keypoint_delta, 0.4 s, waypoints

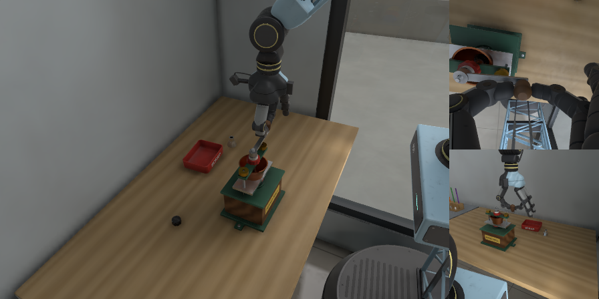R 86 544 755, -1 100 2, 39 -1 92, 20, tips 0 -25 158, 30 97 175, 0 18 160, -30 98 175. Camera 767, -4 63 77, 100 6 0

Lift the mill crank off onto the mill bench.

R499475498507500517495500490t500503498i500498501m500493497r500498500
